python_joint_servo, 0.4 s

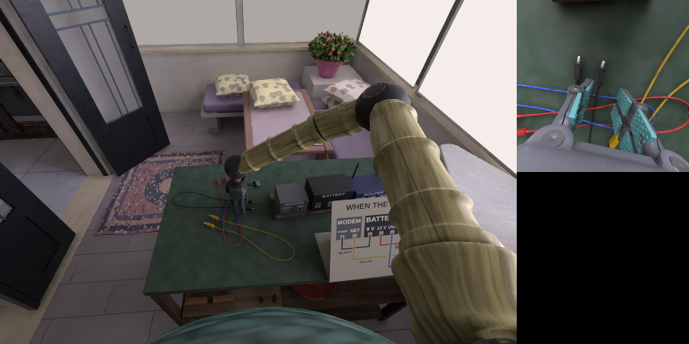R joints 95 24 51 94 92 53 -1, 739 -69 40, 1 -1 -100, -93 37 -1, 43. Torso joints 760. Base. Head -12 45. Camera 130 -17 851, 69 -15 -71, -21 -98 0
arm.servo_j([1.651, 0.415, 0.884, 1.635, 1.600, 0.916, -0.010])
arm.gripper.move(0.043)
torso.move(0.760)
base.move(0.000, 0.000, 0.000)
head.move(-0.211, 0.786)

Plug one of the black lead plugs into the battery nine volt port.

arm.servo_j([1.651, 0.417, 0.883, 1.635, 1.599, 0.915, -0.011])
base.move(0.000, 0.000, -0.001)
